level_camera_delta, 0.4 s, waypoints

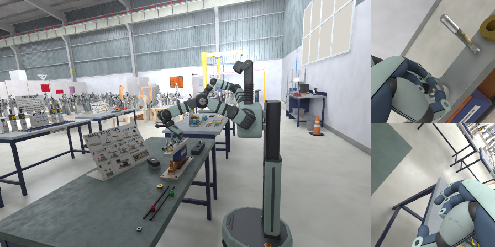R 133 203 1910, 0 100 0, -87 0 49, 26, tips 13 13 91, 13 66 91, 5 37 62, -8 34 55. L -73 352 1179, -1 100 1, -92 -1 39, 5, tips 18 -27 90, 15 -51 92, 6 -38 53, -9 -36 47. Base. Camera 518, -1 19 98, 100 6 0

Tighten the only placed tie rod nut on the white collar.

R500501502500500500501t500500500i500500500m500500500r500500500 L500499502500465500508t497506500i499493499m500500502r500500502 B500500500
